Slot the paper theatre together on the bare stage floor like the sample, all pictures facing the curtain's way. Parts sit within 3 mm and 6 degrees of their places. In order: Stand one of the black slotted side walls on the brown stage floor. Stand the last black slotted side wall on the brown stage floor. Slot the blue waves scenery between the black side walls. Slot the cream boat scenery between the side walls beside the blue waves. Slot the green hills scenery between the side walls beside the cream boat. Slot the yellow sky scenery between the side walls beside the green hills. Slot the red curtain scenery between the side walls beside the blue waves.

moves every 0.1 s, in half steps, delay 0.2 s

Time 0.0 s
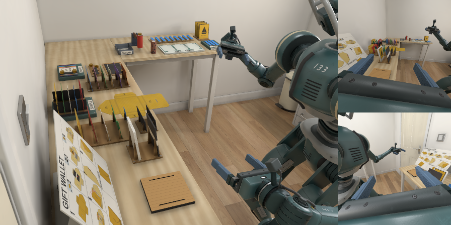C531 R577611555494507400402481504110e638655606 L549627408455508589588519543110e638653385

hold
B501499502
B503496507
B505491514
B508486521
B511482528
B514479534
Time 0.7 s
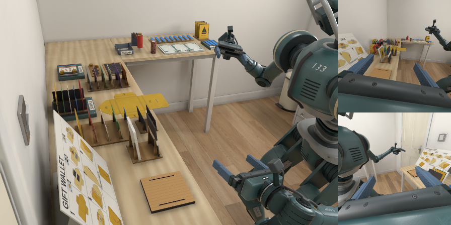C531 R572611554498507400402481501110e632655608 L551627407452508587587519546110e640653387

B516476540
B519472545
B521469550
B522467554
B523465557
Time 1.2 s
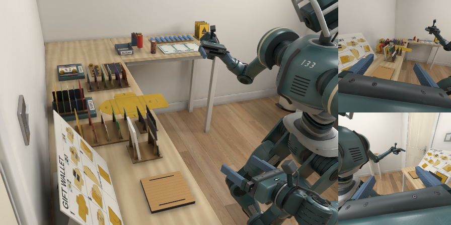C531 R554611553513507401403481486110e605655615 L555627404439508579579519558110e646653398

B525463560
B526462562
B526463562
B525463561
B525463561
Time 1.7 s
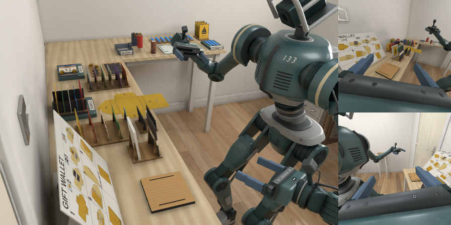C531 R528612546535507406408481465110e564655617 L561627400424508564564519574110e652653414

B525464559
B524466557
B522468553
B520470549
B518472544
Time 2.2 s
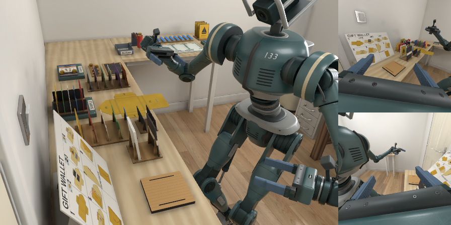C531 R504612532555507417419481445110e526655611 L569627398411508545546519587110e654653431

B515476539
B513480533
B510484527
B508488520
B505492512
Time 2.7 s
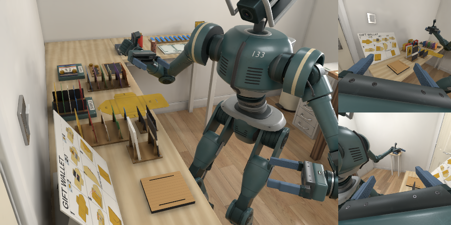C531 R493612523564507424426481436110e502655603 L573627398406508534535519592110e654653442

hold
hold
hold
hold
hold
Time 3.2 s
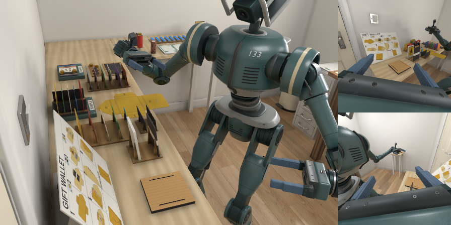C531 R491611521566507425427481434110e499655601 L574627398406508532533519592110e653653443

R499508502504502501487
R499518504512504502474
R498530506519508505500
R497540507525510507476
R497546510531510507500
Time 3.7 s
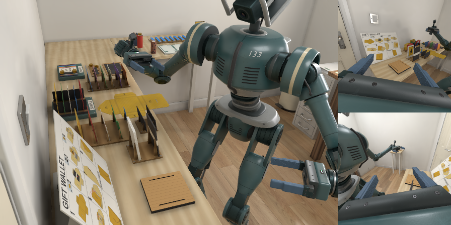C531 R490616522563516424425485436081e500654604 L574627398406508532533519592110e653653443

R496550512534512509481
R494554513534512509500
R494556513534512509482
R494556513535514508500
R494556513535514508482
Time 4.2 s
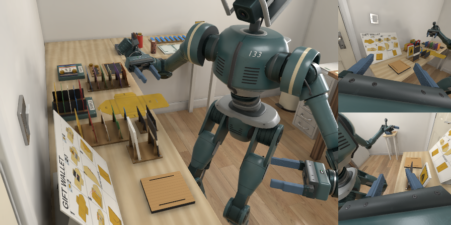C531 R489630525552543426419498442045e502650611 L574627398406508532533519592110e653653443

R496556515532512508500
R496558515532512508483
R495558516534512509500
R495560516534512509500
R495562516535514508500
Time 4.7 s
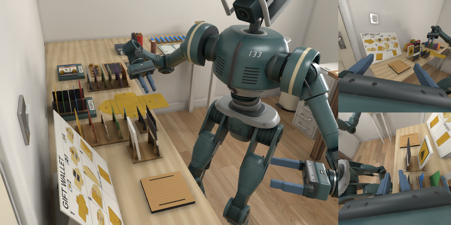C531 R488644529541565436413508452019e504645617 L574627398406508532533519592110e653653443

R495564516533514506500
R497566516529512508500
R499568514525508507500
R502558510517506504500
R503540505
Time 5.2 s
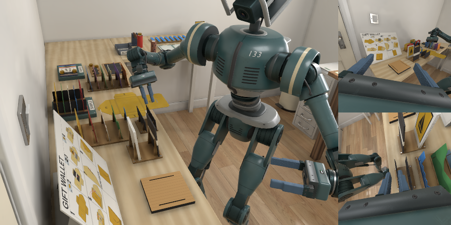C531 R487661533530583453408513464019e505641620 L574627398406508532533519592110e653653443

R503520503
hold
R500502500
hold
R500500500
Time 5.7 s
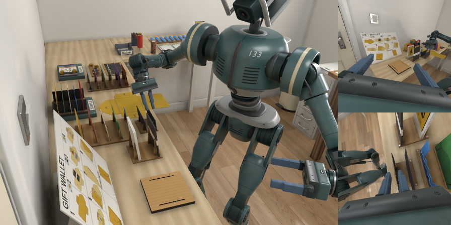C531 R487667534529585455407514466019e506642621 L574627398406508532533519592110e653653443

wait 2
R501512498
R504524495500502500500e505498504
R505532497
R504532498
R504530501
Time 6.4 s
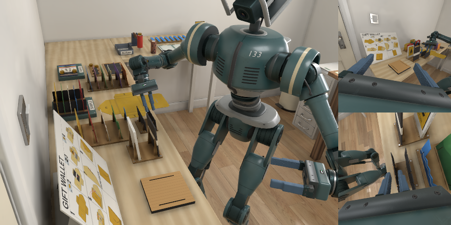C531 R488670533529585455407514467019e507642622 L574627398406508532533519592110e653653443

R503526503
hold
R500504500
hold
R500500500500500500481
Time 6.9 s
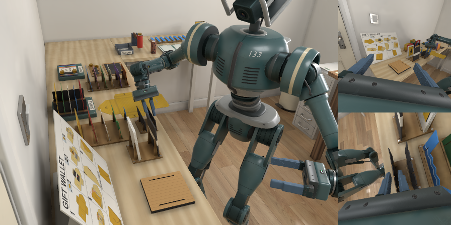C531 R488676533529585455407514467019e510643622 L574627398406508532533519592110e653653443

hold
hold
hold
hold
hold
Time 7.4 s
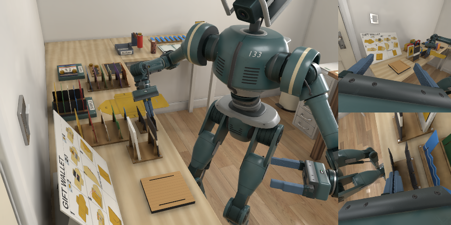C531 R488676533529585455407514467001e510643622 L574627398406508532533519592110e653653443

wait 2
R500496500 L500496500
R500484500e501484498 L500484500e500482500
R500466500e501466498 L500466500e500464500
R500452500e500454500 L500452500e500454500
R500446500e497454500 L500446500e500452497
R500448500e497454500 L500448500e500454497
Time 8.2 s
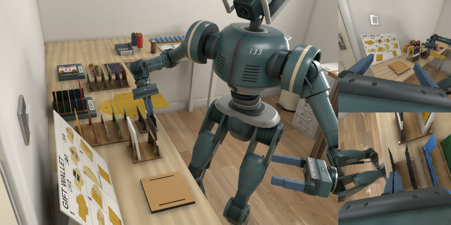C531 R488671533529585455407514467001e510637622 L574622398406508532533519592110e653647443

R500454500e500456500 L500454500e500456500
R500464500e503458500 L500464500e500458503
R500478500e504466501 L500476500e499468504
R500492500
hold
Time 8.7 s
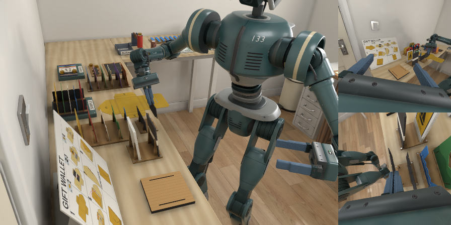C531 R488659533529585455407514467001e510626622 L574610398406508532533519592110e653636443

hold
hold
hold
R501480498
R499458494500502500500 L500500500
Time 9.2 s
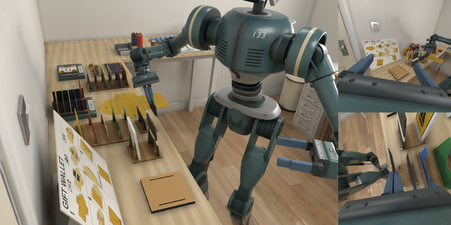C531 R489658533529585455407514467001e510625622 L574610398406508532533519592110e653635443

R498434483500504500500
R500420469500506500500
R500416446502512501500
R501424426502516501500
R500444420502518501500
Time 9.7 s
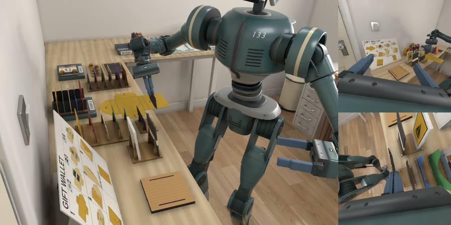C531 R488642527526585454405514472001e498621618 L574610398406508532533519592110e653635443

R500460423499518502500
R500472428499518502500e424410464
R499480438500516500500e440438459
R499486448500514500500e465502448
R502488450499514502500e478546438
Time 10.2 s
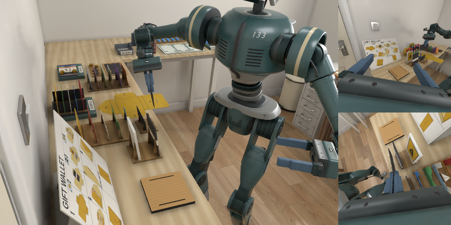C531 R488631508517586452402513487001e476602607 L574610398406508532533519592110e653635443

R502488450499514502500
R502490437499518502500
R506488413500526503500
R510490395502534504500
R514494390502538504500
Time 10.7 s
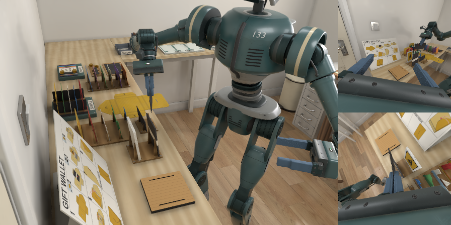C531 R489628488506586450401511507001e471615584 L574610398406508532533519592110e653635443

R518502396500540503500
R518508401500540503500
R519514410502538504500e520502390
R521520414502540504500e512478402
R521524420502540504500e506464413
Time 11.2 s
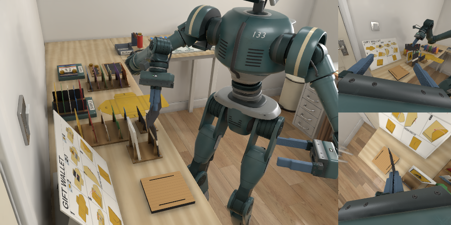C531 R494630462486587453409508541001e473621549 L574610398406508532533519592110e653635443

R522528422500540503500e512460415
R522532425500538503500e521464417
R522534428500538503500e530464419
R524538432502538504500e537464419
R526540436502538504500e544464420
